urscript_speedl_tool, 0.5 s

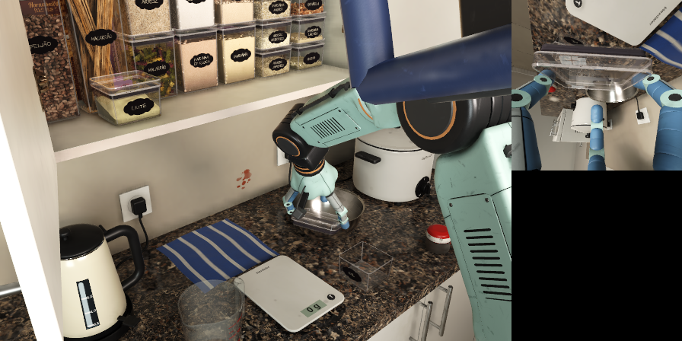R 133 491 859, 25 85 46, -60 -24 76, 80, tips 0 -69 148, 51 29 147, -15 9 146. Camera 719, -1 43 90, 100 2 0

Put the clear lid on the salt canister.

speedl(in_tool([-0.046, -0.087, 0.096, 0.17, -0.56, 0.38]), a=5)
rq_move(138)
set_thumb([0.000, 0.000, 0.000])
set_index([0.000, 0.000, 0.000])
set_middle([0.000, 0.000, 0.000])
